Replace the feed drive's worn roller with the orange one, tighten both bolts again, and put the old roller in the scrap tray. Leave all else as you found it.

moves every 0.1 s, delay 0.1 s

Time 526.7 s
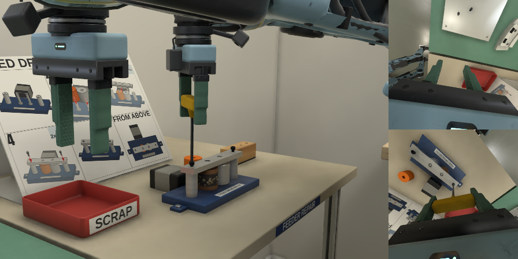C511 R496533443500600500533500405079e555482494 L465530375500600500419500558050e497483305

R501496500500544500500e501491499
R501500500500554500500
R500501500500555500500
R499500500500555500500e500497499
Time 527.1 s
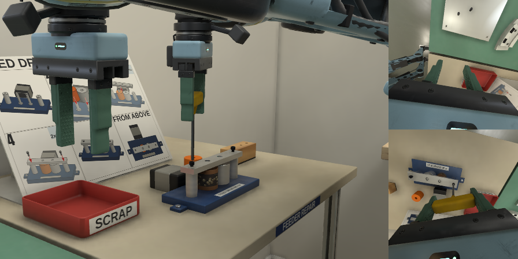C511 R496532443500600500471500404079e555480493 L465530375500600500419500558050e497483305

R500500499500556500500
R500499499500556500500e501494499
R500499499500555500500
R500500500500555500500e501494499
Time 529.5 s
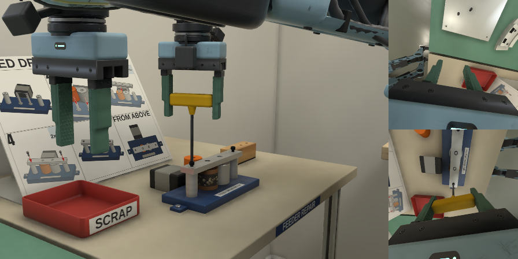C511 R495532444500600500595500469079e558463488 L465530375500600500419500558050e497484305

R500504500500500500500
R500503500
hold
R500501500
hold
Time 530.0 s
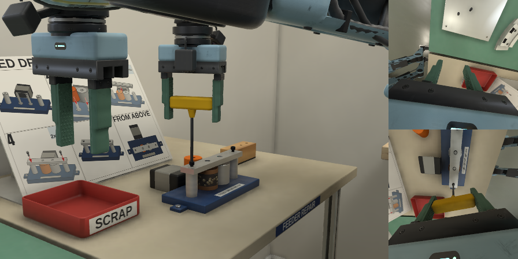C511 R495533444500600500595500469079e558464488 L465530375500600500419500558050e497484305

R500501501500496500500
R500501500500477500500e499504502
R500501500500457500500
R500501500500446500500e498510505
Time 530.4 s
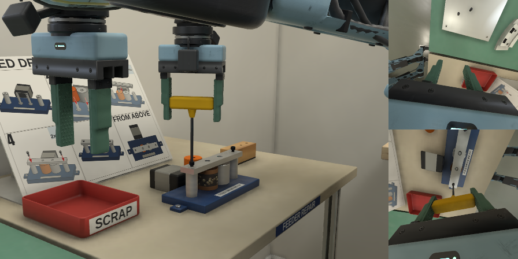C511 R495533444500600500600500491079e558464488 L465530375500600500419500558050e497484305

R500501500500444500500
R500501500500444500500e498508503
R500501500500444500500
R500501500500443500500
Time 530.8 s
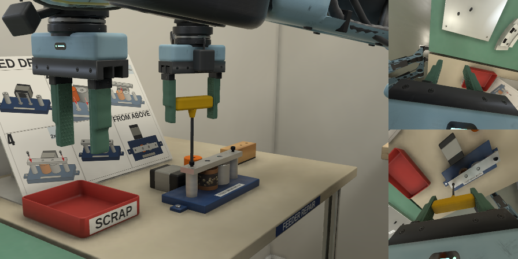C511 R495533443500600500575500567079e557468490 L465530375500600500419500558050e497484305

R500501499501444500500e498509502
R500501499501444500500
R500501499500444500500e498507501
R500501500500444499500
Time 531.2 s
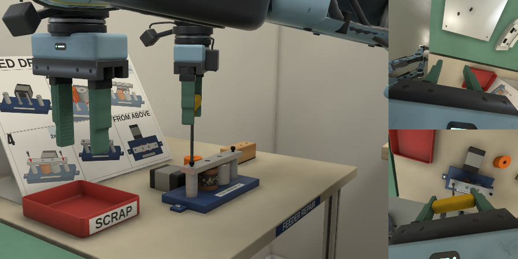C511 R495533443499600501501499600079e556472491 L465530375500600500419500558050e497484305

R500501500500444499500e499506501
R501501500500444500500
R501501500500444500500
R501501500500444500500e499507502
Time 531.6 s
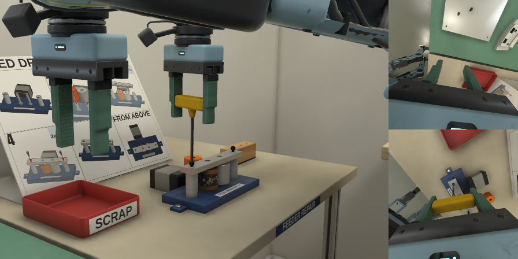C511 R495533443499600500427500569079e556475492 L465530375500600500419500558050e497484305

R501501500500445499500
R501501500501445500500e499503500
R501501500501444500500
R501501500500444500500
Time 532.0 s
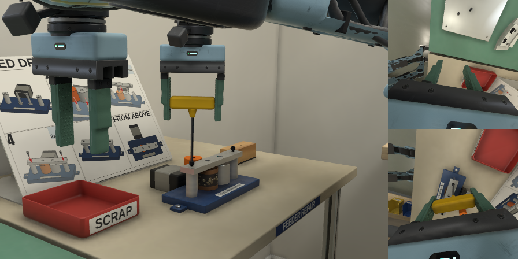C511 R496533443499600500400499493079e556477493 L465530375500600500419500558050e497484305

R500501501500444499500e500504501
R500501501500444499500
R500501501500444500500
R500501501501444500500e499505500
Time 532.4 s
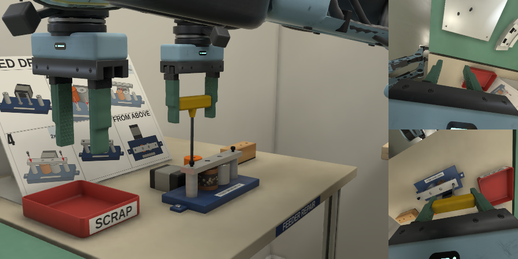C511 R496533443500600500438500422079e555479493 L465530375500600500419500558050e497484305

R500501501501444500500
R500501501500445500500e499503500
R500501501500448500500
R500498500500467500500
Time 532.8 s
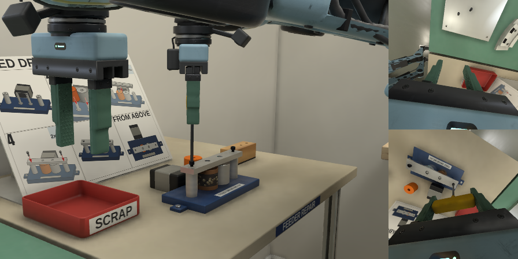C511 R496533443500600500514500401079e555481494 L465530375500600500419500558050e497484305

R500494500501492500500
R500494500500521500500
R500496500500544500500e501492499
R501500500500554500500e501494500
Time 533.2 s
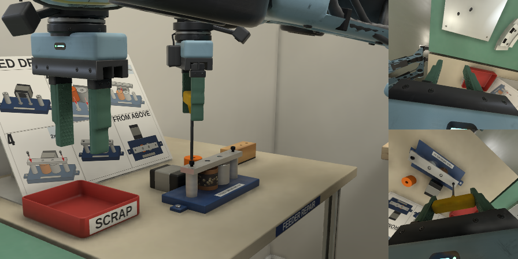C511 R496532443500600500511500401079e555481493 L465530375500600500419500558050e497484305

R500499500500555500500
R500500499500555500500e501495499
R500499499500556500500
R500500500500556500500
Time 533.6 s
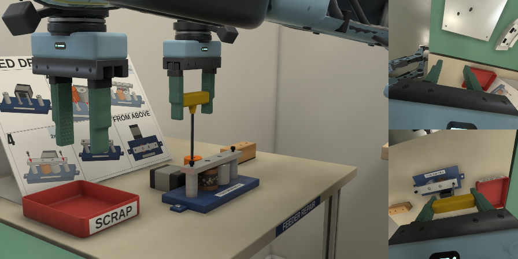C511 R496531443500600500435500424079e555479493 L465530375500600500419500558050e497484305

R500501500499556500500e500495499
R500500500499555500500
R500499500500555500500
R500500499500556500500e501493498
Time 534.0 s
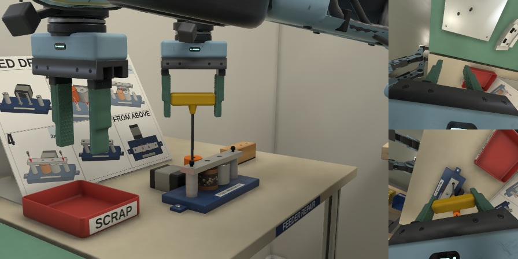C511 R496532443500600500400500496079e556477493 L465530375500600500419500558050e497484305

R499500499500556500500
R499500500500556500500
R500500500499556500500e500494498
R500500500499555500500
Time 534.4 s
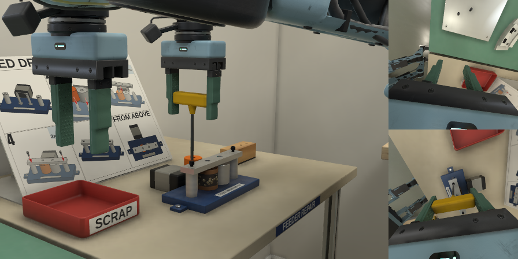C511 R495532443500600500430500571079e556475492 L465530375500600500419500558050e497484305

R500500501500555500500e501490497
R499500501500556500500
R499499500500556500500
R500499500499556500500e501491498
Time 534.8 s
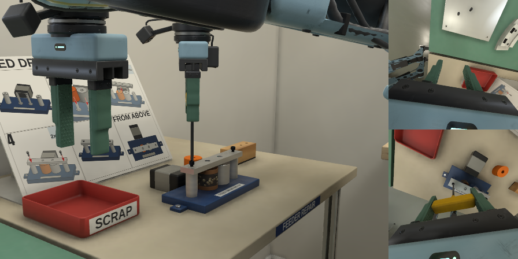C511 R495532443500600500504500600079e556471491 L465530375500600500419500558050e497484305

R500500500499556500500
R500500501500556500500
R500502501500555500500e502492497
R500499501500555500500
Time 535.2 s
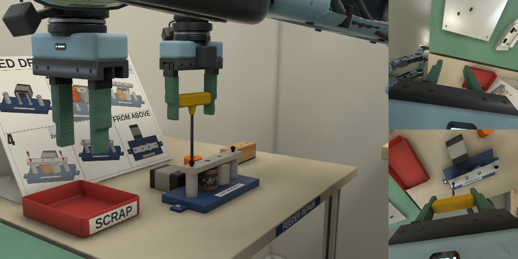C511 R495532443500600500576500565079e557468490 L465530375500600500419500558050e497483305

R501499500499556500500e503488496
R501500500499556500500
R500500500500552500500
R500501500500533500500
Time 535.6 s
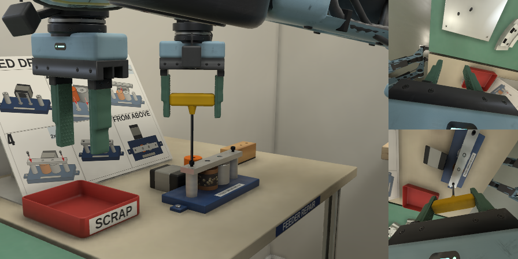C511 R495532444500600500599500488079e558464488 L465530375500600500419500558050e497484305

R500502500500512500500
R500504501
R500504501
R500503500
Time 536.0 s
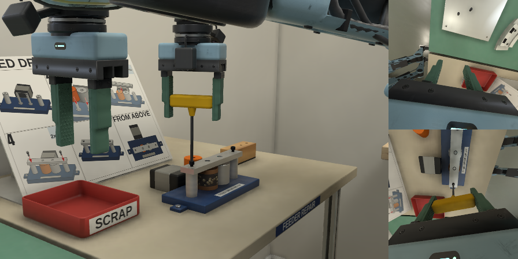C511 R495533444500600500595500469079e558463488 L465530375500600500419500558050e497484305

hold
hold
R500501500500477500500e498503500
R500501500500454500500
R499501500500445500500e498509504
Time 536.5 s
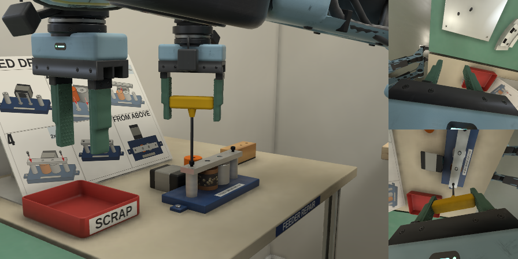C511 R495533444500600500600500491079e558463488 L465530375500600500419500558050e497484305

R499501500500445500500
R500501500500444500500
R500501500500444500500e498510504
R500501500500444500500
